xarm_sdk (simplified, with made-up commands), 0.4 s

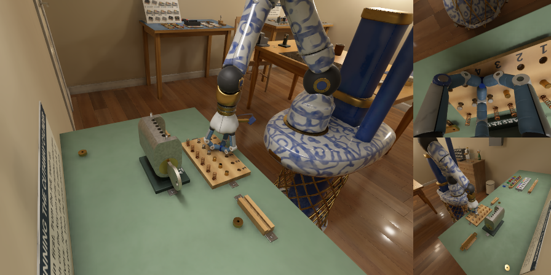R 378 -67 20, -1 0 -100, 78 62 0, 6, tips 0 -11 132, 9 5 132, -10 5 131. Base. Camera 767 443 514, -44 -69 -58, -87 49 7
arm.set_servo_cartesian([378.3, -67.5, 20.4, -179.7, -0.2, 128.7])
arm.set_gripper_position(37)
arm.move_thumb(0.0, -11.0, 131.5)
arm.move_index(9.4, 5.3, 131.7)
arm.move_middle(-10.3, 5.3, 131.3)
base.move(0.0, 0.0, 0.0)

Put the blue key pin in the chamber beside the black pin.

arm.set_servo_cartesian([385.5, -69.2, 58.6, -179.7, -0.1, 128.8])
arm.set_gripper_position(0)
arm.move_thumb(0.0, -5.0, 127.5)
arm.move_index(0.2, 0.3, 124.0)
arm.move_middle(-0.3, 0.3, 125.4)
